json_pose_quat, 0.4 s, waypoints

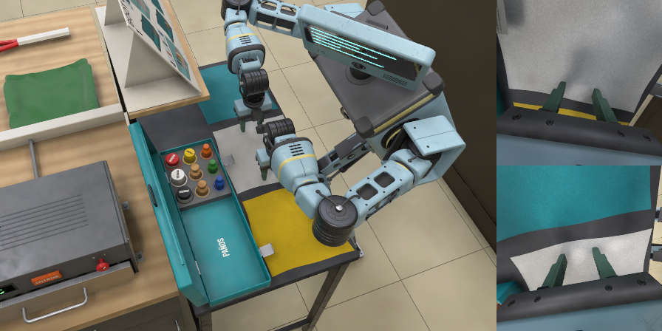R 402 -140 13, 0 0 -100, -100 1 0, 49. L 404 59 14, 0 0 -100, -100 2 0, 50. Base. Camera 819 783 1278, -23 -51 -83, -94 35 5
{"right": {"position": [0.402, -0.140, 0.013], "rotation": [0.000, -0.705, 0.710, 0.000], "gripper": 0.049}, "left": {"position": [0.404, 0.059, 0.014], "rotation": [0.002, -0.701, 0.713, 0.000], "gripper": 0.050}, "base": [0.000, 0.000, 0.000]}

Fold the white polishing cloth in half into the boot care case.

{"right": {"position": [0.402, -0.139, 0.011], "gripper": 0.044}, "left": {"position": [0.404, 0.060, 0.011], "rotation": [0.002, -0.701, 0.713, -0.001], "gripper": 0.044}}
